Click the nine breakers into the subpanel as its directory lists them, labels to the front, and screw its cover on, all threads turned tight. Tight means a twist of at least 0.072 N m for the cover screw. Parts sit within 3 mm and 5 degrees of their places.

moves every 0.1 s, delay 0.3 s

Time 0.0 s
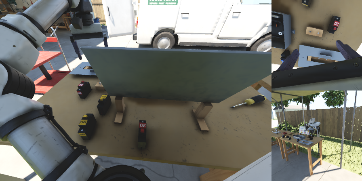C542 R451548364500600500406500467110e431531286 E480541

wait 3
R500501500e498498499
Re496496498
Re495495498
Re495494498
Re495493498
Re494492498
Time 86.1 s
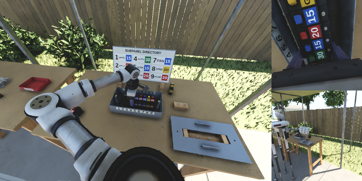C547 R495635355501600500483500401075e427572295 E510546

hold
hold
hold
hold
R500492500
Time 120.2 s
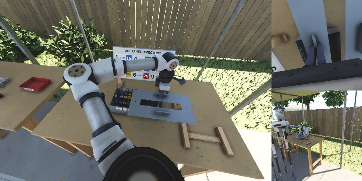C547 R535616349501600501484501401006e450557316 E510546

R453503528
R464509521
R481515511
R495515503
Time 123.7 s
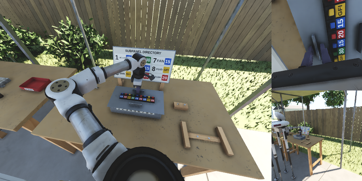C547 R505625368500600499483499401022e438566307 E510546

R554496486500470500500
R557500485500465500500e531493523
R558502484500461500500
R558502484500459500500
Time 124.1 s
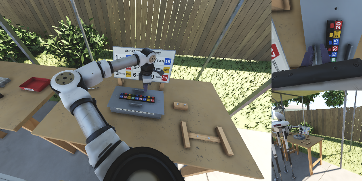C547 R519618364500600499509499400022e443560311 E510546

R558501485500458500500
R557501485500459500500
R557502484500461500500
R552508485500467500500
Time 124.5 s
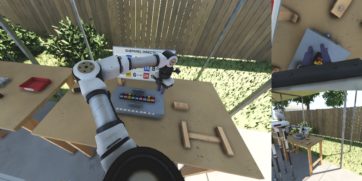C547 R543619357500600500561500420022e458556320 E510546

R543518489500473500500
R529525492500481500500
R515527496500489500500
R505520498500495499500
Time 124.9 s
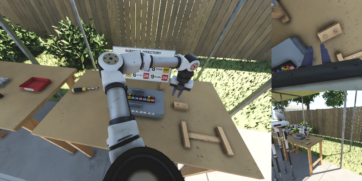C547 R566621351500600500592500461022e477552328 E510546

R501510500500498499500
R500502500
hold
hold
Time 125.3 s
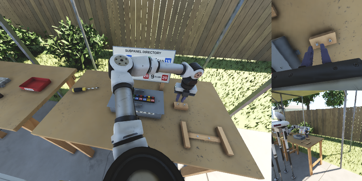C547 R572631349500600499597500476022e485556331 E510546

hold
R500507499
R500515498
R500517498
R499513499
R500507499
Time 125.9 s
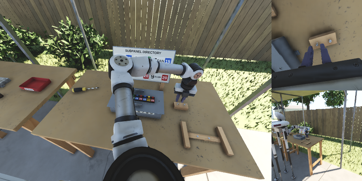C547 R572632349500600500597500476022e485557331 E510546

hold
hold
hold
R500500500500500500478
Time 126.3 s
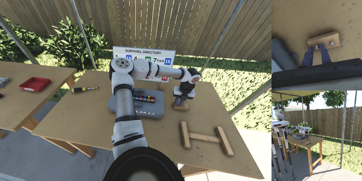C547 R572637349500600500597500476022e485559332 E510546

hold
hold
hold
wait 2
R500497500
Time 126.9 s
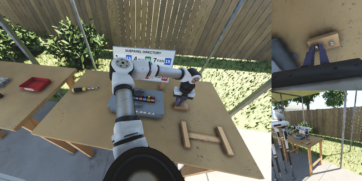C547 R572637348500600500597500476009e485559332 E510546

R500490500
R500482500
R500476500
R494469500500499500500
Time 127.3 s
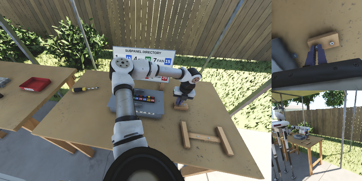C547 R572636348500600499597500476008e485559331 E510546

R486462500500498500500
R470467499500496500500
R452483498500493500500e455497484
R440496498500491501500e444512482
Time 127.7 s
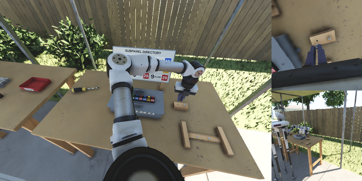C547 R570625348500600500597500477008e483554330 E510546

R439501498500493501500e445511478
R450504497500496500500
R468510498
R485512499
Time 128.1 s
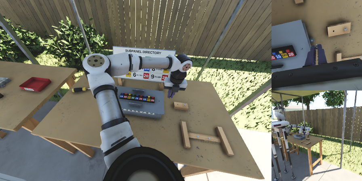C547 R550618348500600500599500487008e466552323 E510546

R495507500
hold
hold
R500501499
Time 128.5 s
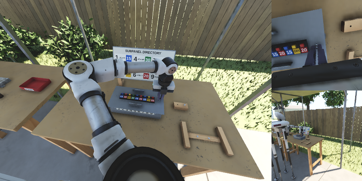C547 R538622347500600500599500489008e453554317 E510546

R500502499
R500502499
R500503499
R500504499
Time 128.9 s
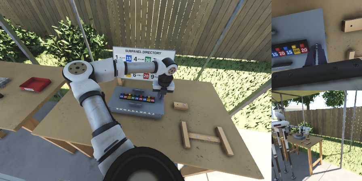C547 R538622347500600500599500489008e452554317 E510546

R500504500
R500503500
hold
hold
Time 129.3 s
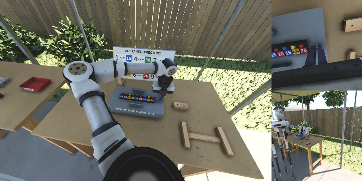C547 R538624347500600500599500489008e452555317 E510546

hold
R500503500499487500500
R500506500499476500500
R500507500500482501500
R500506500500497501500
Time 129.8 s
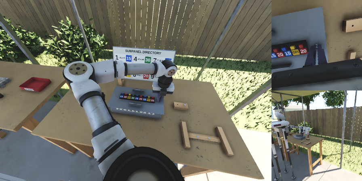C547 R538624347500600500599500489008e452555317 E510546

R500504500500523500500
R500502500500547500500
R499501500500558500500
R499501500500561500500
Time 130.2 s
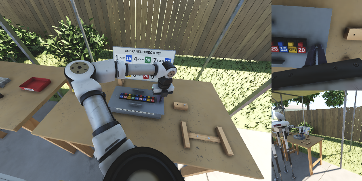C547 R538627347500600500599500510008e453555317 E510546

R499501500500561500500
R500501500500561500500
R500501500500561500500
R500501500500561500500e498516502
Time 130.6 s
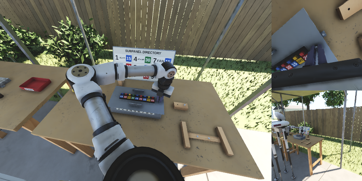C547 R538627347500600500580500440008e452559318 E510546

R500501500499561500500
R500501499499562500500
R500501499500562500500
R500501499500561500500
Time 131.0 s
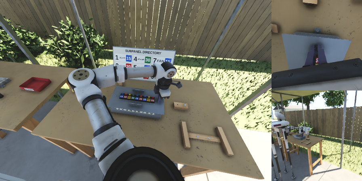C547 R538627347500600501505501400008e451564319 E510546

R500501499500561500500
R500501499499561500500
R500501499499561500500
R500501499500561501500
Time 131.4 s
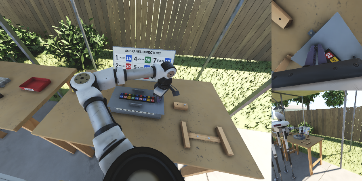C547 R538627347500600501426500433008e451568319 E510546

R500501499500561501500
R500501499500562500500
R500501499499562500500
R499501499500557500500
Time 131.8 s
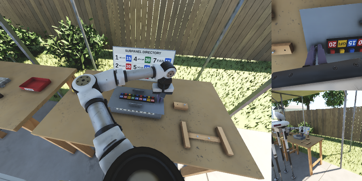C547 R538627347500600500401500514008e451571319 E510546

R499501499500536500500
R499501499500515500500
hold
hold
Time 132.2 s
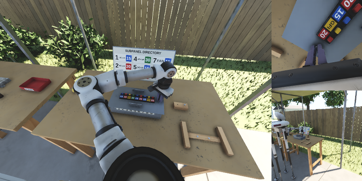C547 R538627347500600500446500584008e451573320 E510546

R499501499500500501510
R499501499500500501507
hold
hold
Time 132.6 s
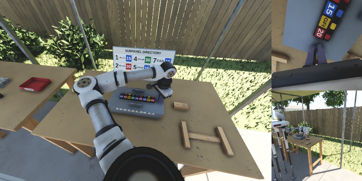C547 R538627347501600500457500590008e451573320 E510546

hold
hold
R500500500500496500500
R500500500500475500500
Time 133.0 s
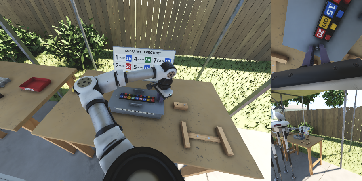C547 R538627347500600500457499590018e451573320 E510546

R500500500500453500500e500499500
R500500500500441500500
R500500500500438500500
R500500500500438500500
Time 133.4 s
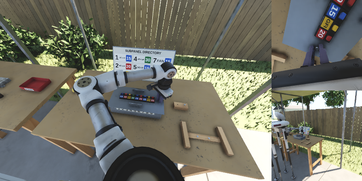C547 R538627347500600500445499583015e451573320 E510546

R500499500500439500500
R500499500500439499500
R500500500500438499500
R499500500500438500500
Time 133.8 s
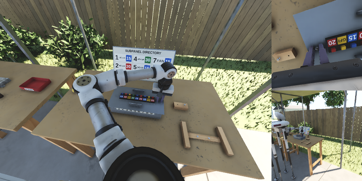C547 R538627347499600500401499511015e452571320 E510546

R500500500500438500500
R500500500500438500500
R500500500500439500500e500494499
R500500500500439500500
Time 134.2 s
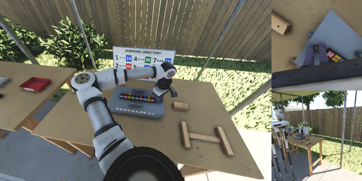C547 R538627347500600500430500429015e451567319 E510546

R500500500500438500500
R500500500500438500500
R500500500500439500500
R500500500500439500500
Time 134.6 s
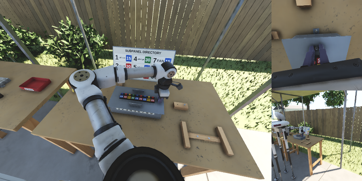C547 R538627347500600500512500401015e452564319 E510546

R500500500500438500500
R500500500500438500500
R500499500500438500500e502489498
R500499500500439500500
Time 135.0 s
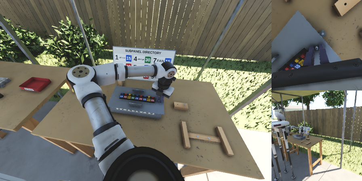C547 R538627347499600500585500447015e453559318 E510546

R500500500500439500500
R500500500500438500500e502488497
R500500500500438500500e499502500
R500500500500438500500
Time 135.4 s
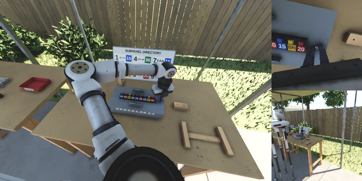C547 R538627347500600500594500534015e453554317 E510546

R500500500500443500500e502494499
R500500500500464500500
R500500499500486500500
hold
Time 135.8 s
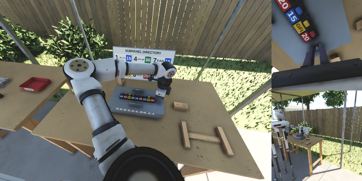C547 R538627347500600500532500595015e454552316 E510546

R500500500
R500500500500500500485
hold
hold
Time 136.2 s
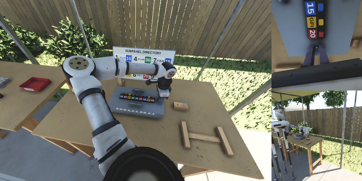C547 R538627347500600500500500600015e454550316 E510546

hold
R500500499
hold
R500500499499504500500
R500500499500525500500
R500500499500548500500
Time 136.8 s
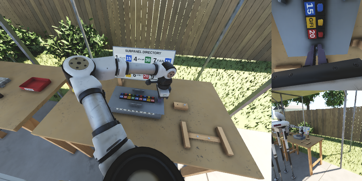C547 R538627347500600500500500600008e454550316 E510546

R500500499500560500500
R500500499500562500500
R500500499500562501500e498517504
R500500499500562501500
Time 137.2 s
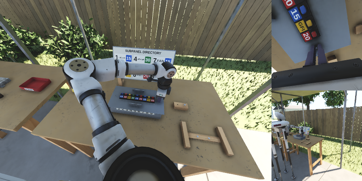C547 R538627347500600500544500590008e454552316 E510546

R500500499500563500500
R500500498499563500500
R500500498499563500500
R499500498499562500500
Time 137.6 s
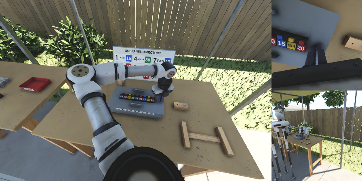C547 R538627347500600501597500522008e453558318 E510546

R499500499500562500500
R499500499500562500500
R499500499500563501500
R499500499500563501500
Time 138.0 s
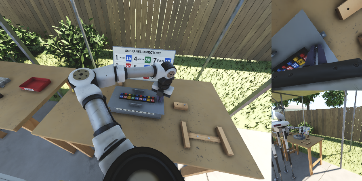C547 R538627347500600500578500438008e452563318 E510546

R499500499500562501500e500513502
R499500499500562500500
R499500499500563500500
R499500499500562501500
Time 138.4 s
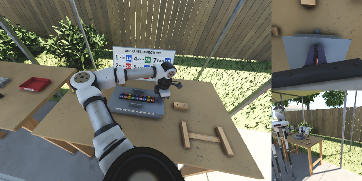C547 R538627347500600500499500400008e451566319 E510546

R499500499500562501500
R499500500500562501500
R499500500500562500500
R499500500500562500500
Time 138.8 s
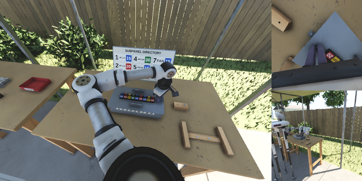C547 R538627347500600501421500438008e451571319 E510546

R499500500500562501500
R500500500500562501500
R500500500500561500500
R500500500500557500500e501507501
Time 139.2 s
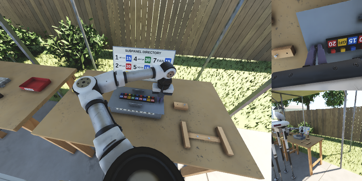C547 R538627347500600500403500524008e451573319 E510546

R500500500500537500500
hold
hold
R500500499500500500500
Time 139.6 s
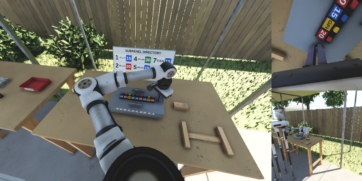C547 R538627347500600500452500588008e451575320 E510546

R500500499500500500510
R500500499500500500507
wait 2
R500500500
hold
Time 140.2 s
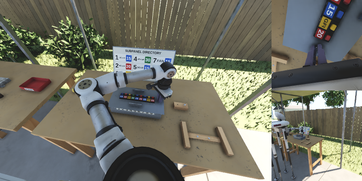C547 R538627347500600500457500590008e451576320 E510546

R500500500500496500500
R500500500500475500500
R500500500500453500500
R500500500500441500500
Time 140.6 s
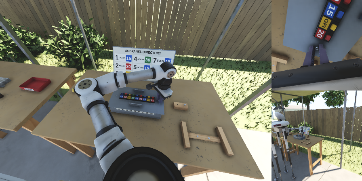C547 R538627347500600500457500590015e451576320 E510546

R500500500500439500500
R500500500500438500500
R500500500500438500500e501496500
R500500500500438500500
